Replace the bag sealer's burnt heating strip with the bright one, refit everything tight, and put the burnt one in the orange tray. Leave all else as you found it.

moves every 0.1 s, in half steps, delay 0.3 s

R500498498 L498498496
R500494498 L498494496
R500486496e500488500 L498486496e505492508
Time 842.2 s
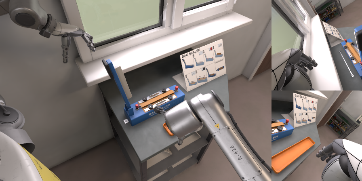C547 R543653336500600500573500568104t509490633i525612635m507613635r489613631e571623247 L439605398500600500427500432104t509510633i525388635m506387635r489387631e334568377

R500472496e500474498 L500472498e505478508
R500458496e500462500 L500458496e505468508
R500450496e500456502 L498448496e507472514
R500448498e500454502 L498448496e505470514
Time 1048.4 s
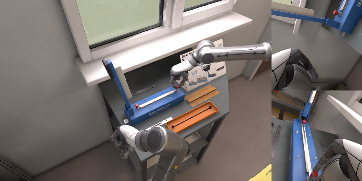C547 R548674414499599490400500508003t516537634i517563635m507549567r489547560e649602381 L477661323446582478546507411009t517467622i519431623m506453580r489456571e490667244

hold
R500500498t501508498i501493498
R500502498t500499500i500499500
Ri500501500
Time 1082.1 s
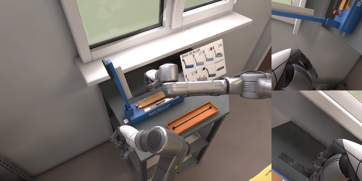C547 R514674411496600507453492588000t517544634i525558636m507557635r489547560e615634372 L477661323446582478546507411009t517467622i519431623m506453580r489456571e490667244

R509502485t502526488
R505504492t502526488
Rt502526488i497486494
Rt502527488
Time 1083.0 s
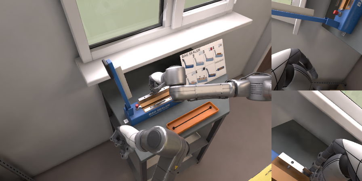C547 R517674406497600506453493588000t517544634i526558636m507558635r489547560e619635370 L477661323446582479546507411009t517467622i519431623m506453580r489456571e490667244

R502508498t502526488m498488494
R500508498t502526488
R500510498t502526488
R500510498t502527488
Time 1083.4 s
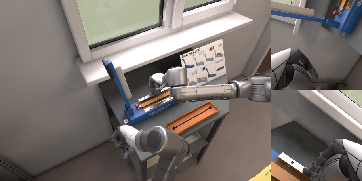C547 R517675406494600506452491587000t517544634i526558636m507558635r489547560e621636369 L477661323446582479546507411009t517467622i519431623m506453580r489456571e490667244

R500508498t502527488
R500504498t502527488
Rt502527488
Rt502527488
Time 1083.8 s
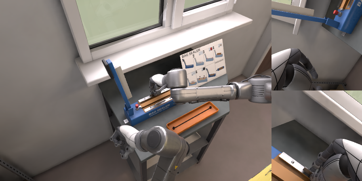C547 R517678406494600506452491587000t517544634i526558636m505557635r489547560e621637368 L477661323446582479546507411009t517467622i519431623m506453580r489456571e490667244

Rt502527488
Rt502527488
R500500498t501514495i498493497m500494497
R500504498t500501500i500499500m500499500
Rt500499500i500501500m500501500
hold
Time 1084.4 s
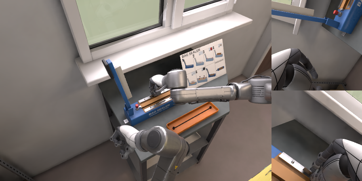C547 R517678406494600506452491587000t517544634i526558636m505557635r489547560e621637368 L477661323446582479546507411009t517467622i519431623m506453580r489456571e490667244

R502496498t500500499i500501499m500501499
R502492498i500501500m500501500
R500484498t499496500i500505500m500505500
R500476498t499494500i500506500m500506500r500498505
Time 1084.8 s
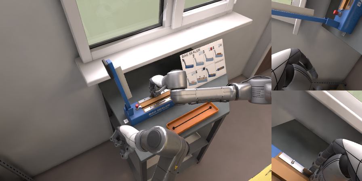C547 R517679406494600506452491587002t517541634i526559636m505559635r489547560e621637368 L477661323446582479546507411009t517467622i519431623m506453580r489456571e490667244

R500474498i500504500m501505500r500497507e499488512
R500476498m501502500r500497507e499488512
R500482498r500499506e496492506
Re496496502
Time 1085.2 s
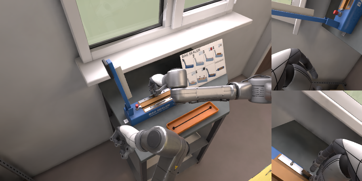C547 R517675406494600506452491587012t516536634i526565636m506565635r489544565e621636369 L477661323446582479546507411009t517467622i519431623m506453580r489456571e490667244

hold
Rr500500501
hold
R500498498t500499501i500502501m500499500
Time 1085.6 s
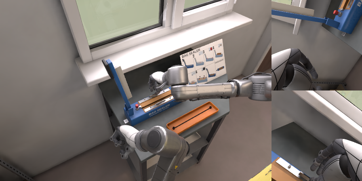C547 R517673406494600506452491587013t516536634i526565636m506565635r489543571e621635370 L477661323446582478546507411009t517467622i519431623m506453580r489456571e490667244

Rt498490503i499514503m500494496
Rt495474502i498530502m499481474
Rt494462499i496538499m500482456
Rt495466496i493532496m501492456
Ri493517496m501500476
Ri495506498m501500492
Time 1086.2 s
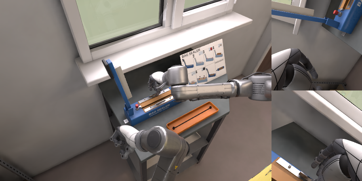C547 R517673406494600506452491587044t512511637i524595638m505546607r489543571e621635370 L477661323446582479546507411009t517467622i519431623m506453580r489456571e490667244

Rm500501496
Rt500499500m500501497
R500494494500498500500t501506501i500496501
R499490488500490500500t502510501i500493501
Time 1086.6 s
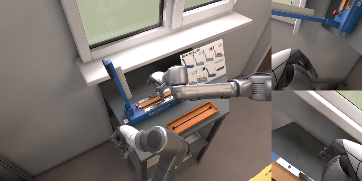C547 R517673406494600506452491587072t509491633i517611635m507546582r489543571e621635370 L477661323446582479546507411009t517467622i519431623m506453580r489456571e490667244

R500490478500482500500t502512500i500491500
R501494464500472498500t502510500i500494499
R500502450500462496500t502510500
R498508438500454496500t502510500i500496499
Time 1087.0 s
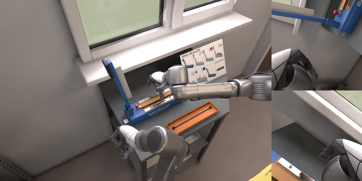C547 R517672405493600506448491585060t510498634i517602637m507547580r489543571e623634371 L477661323446582479546507411009t517467622i519431623m506453580r489456571e490667244

R497512434500450498500t502510500i500493500e527478512
R497514430498448498500t502510500i500490500
R499512430498448496500t502510500i500489500
R499512430498448496500t501509500i499489500
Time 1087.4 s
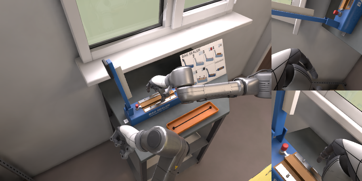C547 R517673394494600505426493566044t512511634i517596635m507547580r489543571e628631372 L477661323446582479546507411009t517467622i519431623m506453580r489456571e490667244

R497512432498448496500t501507500i499490500
R497514430498448496500t499498500i500497500
R497516432498448496500t500508498i501488498m500500498r500500498
R497518434498450496500t500499500i500496500m500501500r500500501
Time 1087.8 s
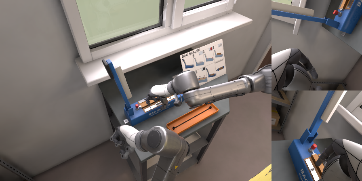C547 R517676380496600502406495535026t514523634i516582636m507547580r489543571e631626375 L477661323446582479546507411009t517467622i519431623m506453580r489456571e490667244

R498522442498454496500t500502500m500500501r500500501
R499526452498460498500t500506500i501494499m500499500r500501500
R498526466498466498500t500499501i499500500m500500501r500501500
R498524476498474498500t500499500i500502500r500499500
